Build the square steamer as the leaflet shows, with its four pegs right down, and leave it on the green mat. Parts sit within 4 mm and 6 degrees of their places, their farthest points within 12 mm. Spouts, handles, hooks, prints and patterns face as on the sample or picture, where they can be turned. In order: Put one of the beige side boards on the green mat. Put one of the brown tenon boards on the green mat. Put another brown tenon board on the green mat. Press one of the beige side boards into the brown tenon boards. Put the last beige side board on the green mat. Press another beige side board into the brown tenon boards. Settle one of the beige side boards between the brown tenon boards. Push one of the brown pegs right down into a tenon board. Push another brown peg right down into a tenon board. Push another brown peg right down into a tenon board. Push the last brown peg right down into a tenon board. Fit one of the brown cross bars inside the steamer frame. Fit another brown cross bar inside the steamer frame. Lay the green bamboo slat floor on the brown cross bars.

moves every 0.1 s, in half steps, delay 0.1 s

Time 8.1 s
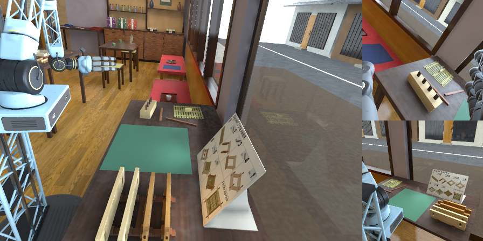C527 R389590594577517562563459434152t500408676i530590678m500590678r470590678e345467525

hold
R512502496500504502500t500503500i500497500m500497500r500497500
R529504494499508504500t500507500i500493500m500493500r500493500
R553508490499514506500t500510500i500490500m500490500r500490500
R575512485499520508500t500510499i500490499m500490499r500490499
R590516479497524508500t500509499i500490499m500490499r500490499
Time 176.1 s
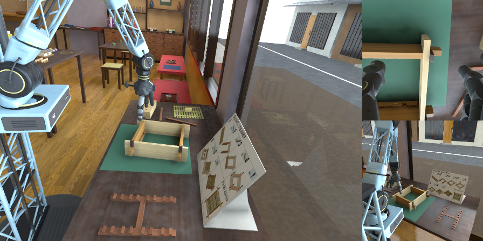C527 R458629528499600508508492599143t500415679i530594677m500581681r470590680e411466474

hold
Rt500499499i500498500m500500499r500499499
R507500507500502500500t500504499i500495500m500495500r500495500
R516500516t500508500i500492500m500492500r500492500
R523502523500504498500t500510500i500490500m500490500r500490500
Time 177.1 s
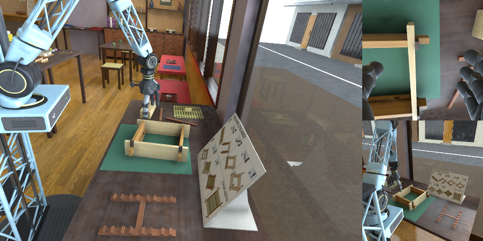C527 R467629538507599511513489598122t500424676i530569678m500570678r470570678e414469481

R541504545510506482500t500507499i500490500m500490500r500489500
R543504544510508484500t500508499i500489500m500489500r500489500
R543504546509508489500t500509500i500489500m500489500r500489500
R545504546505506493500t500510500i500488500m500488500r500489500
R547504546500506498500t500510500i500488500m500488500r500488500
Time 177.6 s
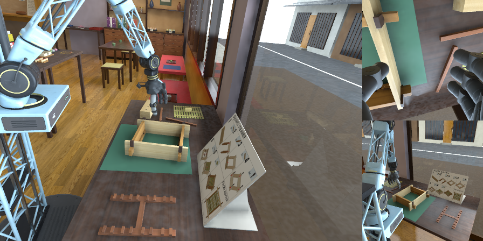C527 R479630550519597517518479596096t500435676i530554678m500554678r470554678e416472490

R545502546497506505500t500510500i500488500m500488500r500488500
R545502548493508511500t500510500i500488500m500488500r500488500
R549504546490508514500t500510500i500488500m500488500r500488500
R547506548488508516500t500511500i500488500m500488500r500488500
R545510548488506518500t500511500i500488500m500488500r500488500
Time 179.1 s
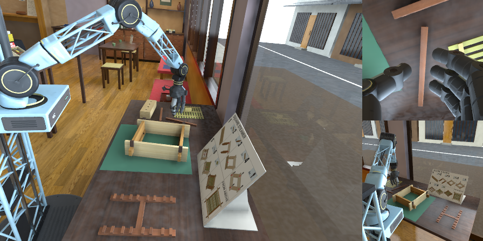C527 R504649576500600500532500595030t500470675i530523678m500523678r470523678e440507512

R500512500t500506498i500497499m500497499r500496498
Rt500500501i500501500m500501500r500500499
Rt500500501i500501500r500501500
hold
R500502498
R500516498
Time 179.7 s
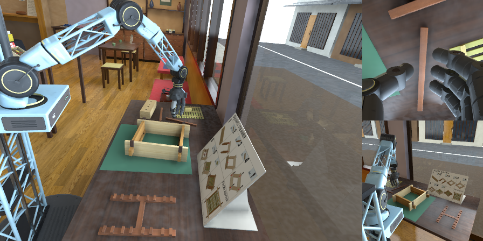C527 R504652576500600500532500595027t500473676i530524678m500524678r470524678e441509513

R502532500
R502542500
R502542500
R500534500
R500524502
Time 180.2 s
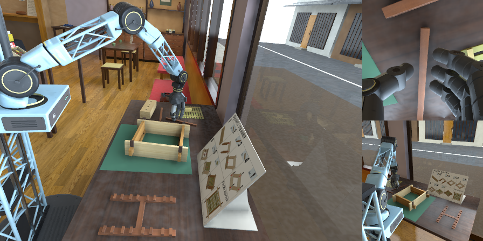C527 R504661575500600500532500595027t500473676i530524678m500524678r470524678e443515515

hold
R498508500
hold
hold
Rt500503500i500497500m500497500r500497500
Rt500505500i500496500m500496500r500496500
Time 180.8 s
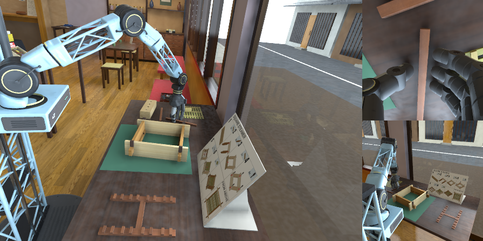C527 R504662576500600499532501595027t500474676i530524678m500524678r470524678e443516515

Rm500496500r500496500
Rt500505500i500496500m500496500r500496500
Rt500505500i500496500m500496500r500496500
R500508502t500506499i500496500m500496500r500496500
Ri500496500m500496500r500496500
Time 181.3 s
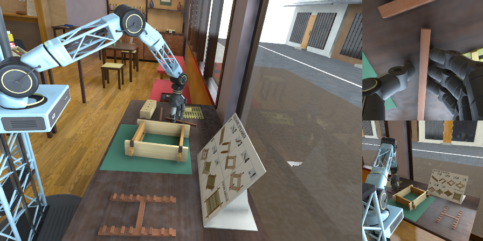C527 R504662575500600499532501595019t500476676i530518678m500518678r470518678e443516515

Rt500506499i500496500m500496500r500496500
Rt500505500i500496500m500496500r500496500
Ri500496500m500496500r500495500
Rt500499500i500496500m500495500r500495500
Rt500505498i500498499m500498499r500498499
Rt500516494i500494497m500494497r500494497
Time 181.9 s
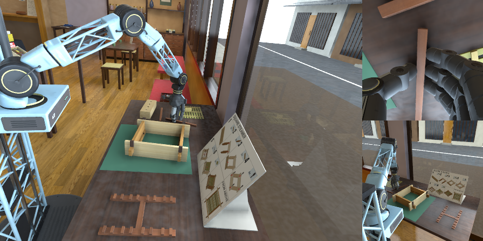C527 R504662576500600499532501595011t500478676i530513678m500512678r470512678e443516515

Rt500527488i500489495m500489495r500490495
R498500500t500529486i500487494m500487494r500487494
R498484502t500527487
R500462500m500486494r500486494
R500440500
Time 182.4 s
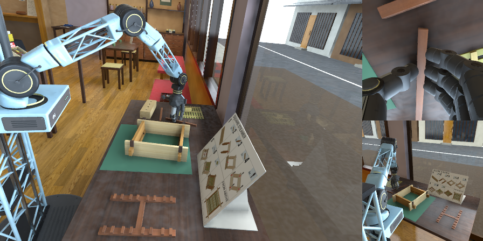C527 R504660576500600500532500595008t500481675i530512677m500512678r470512678e442513514

R499422496
R494410489500498500500
R487410467500492500500
R478424445500484500500
R469448424500480500500
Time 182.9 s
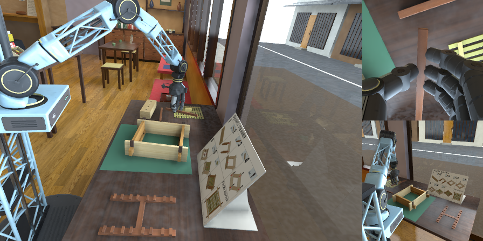C527 R503641573501600500530500595008t500481675i530512677m500512678r470512678e437501508

R463472412502476500500
R460490407502474502500
R460498405500474502500
R460500403500474502500
R458500405502474502500
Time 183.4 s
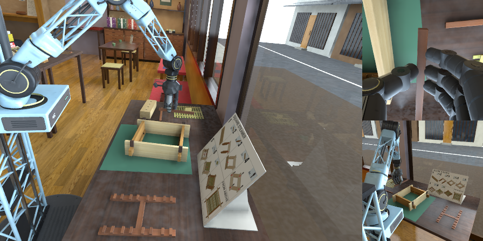C527 R493634549501600502508498600008t500481675i530512677m500512678r470512678e431485490

R460500403502474502500
R460500405500472502500
R460500405500474500500
R460500405500474500500
R463504408500476502500
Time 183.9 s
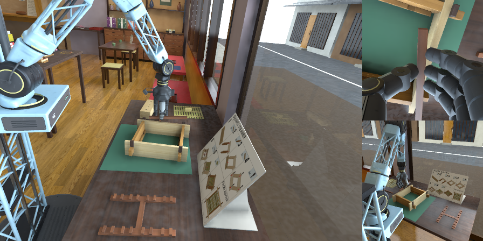C527 R482634524500600504483496598008t500481675i530512677m500512678r470512678e426476472

R469510422500478502500
R478522447500484502500
R488530475
R497526492
R500512500
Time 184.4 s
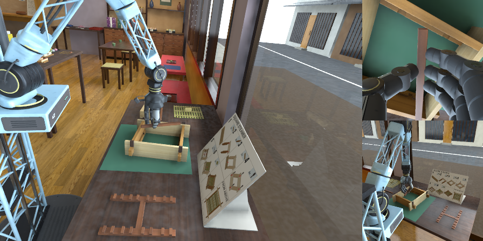C527 R475638506499600505467495594008t500481675i530512677m500512678r470512678e425474461

hold
hold
hold
R503514506
R506530511498500500500
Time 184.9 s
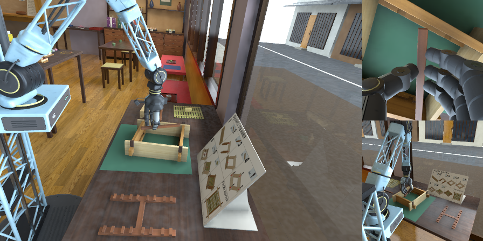C527 R475640506499600504467496594008t500481675i530512677m500512678r470512678e427475462

R506544511498506500500
R501546510500512500500
R499534508502514500500
R499520510504516499500
R499510510504516499500
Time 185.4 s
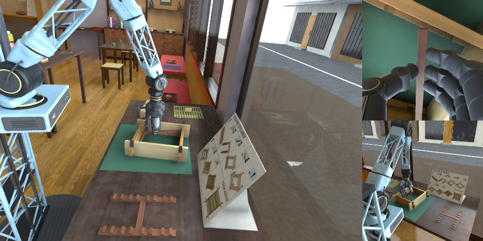C527 R476650509498600504475495597008t500481675i530512677m500512678r470512678e433481467

R499508508506516499500
R499508510506516499500
R499508510506516501500t500525488i500486494
R499508510506516501500
R499508508506516501500
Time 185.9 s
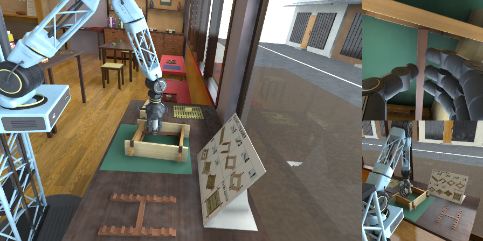C527 R476652512499600510490490599008t500481675i530512677m500512678r470512678e435482467

R499506508504514499500
R499504508504512499500
R501502508506512501500
R501502508506510501500
R501502506506510499500
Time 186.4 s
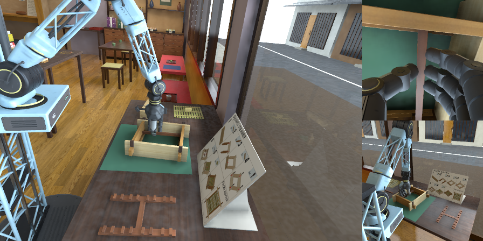C527 R476653515500599514503486599008t500481675i530512677m500512678r470512678e436483466

R499502508506508499500
hold
hold
hold
hold
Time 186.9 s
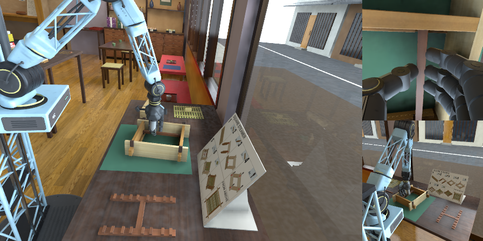C527 R476654516501598517507483598008t500481675i530512677m500512678r470512678e436484465

hold
R500504500500502500500
R500506502500502498500
R500508502
R500508500
R501506496
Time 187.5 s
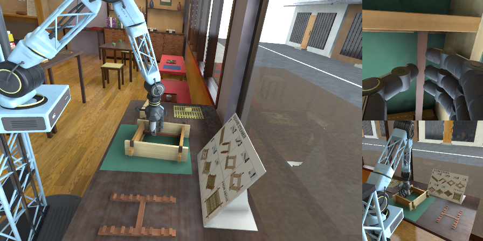C527 R476655516502598517507483598008t500481675i530512677m500512678r470512678e436484466

R501506494
R499506492498500500500
R499506492496500501500
R499508496492500501500
R500506500490500501500
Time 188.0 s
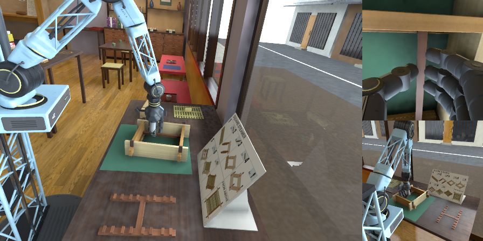C527 R476656515502599516507484598008t500481675i530512677m500512678r470512678e437485467

R500504502490500499500
R500506502490500499500
R500506502492500499500
R501506504494500501500
R500506502
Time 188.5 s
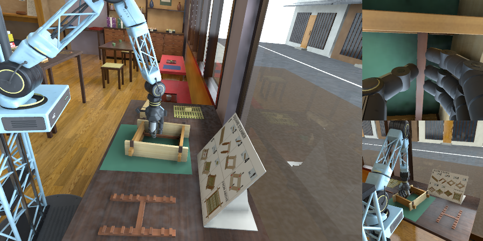C527 R476657515501600508507492599008t500481675i530512677m500512678r470512678e436485477

hold
hold
Rt500519492i500489496m500489495r500489495
R500504500t500506498i500496499m500496499r500496499
R500502500t500499500i500501500m500501500r500501500
R500500500
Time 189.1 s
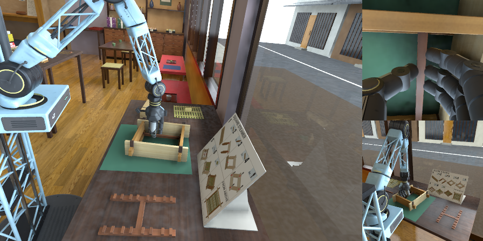C527 R476657515501600508507492599009t500481675i530513678m500513678r470513678e435485476

Rt500499500r500501500
R500502500t500499500i500501500m500501500
Rt500497500i500503500m500503500r500503500
R500498500t500494500i500508499m500508499r500508499
R500482500i500510499m500510499r500510499
